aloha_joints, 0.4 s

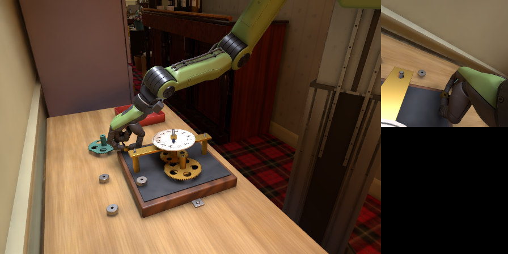R joints 7 27 77 -58 49, 497 -428 40, 0 0 -100, 70 -71 0, 3, tips 18 33 106, 19 59 108, 7 43 67, -10 40 60. Torso joints 819. Base. Camera 848 127 430, -67 -59 -44, -67 75 1
[0.119, 0.469, 1.347, -1.017, 0.847, 0.03, 0.018, 0.033, 0.106, 0.019, 0.059, 0.108, 0.007, 0.043, 0.067, -0.010, 0.040, 0.060, 0.819, 0.000, 0.000, 0.000]

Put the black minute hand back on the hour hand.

[0.081, 0.499, 1.623, -1.287, 0.924, 0.00, 0.018, 0.037, 0.104, 0.019, 0.055, 0.106, 0.007, 0.043, 0.064, -0.010, 0.041, 0.057, 0.819, 0.000, 0.000, 0.000]
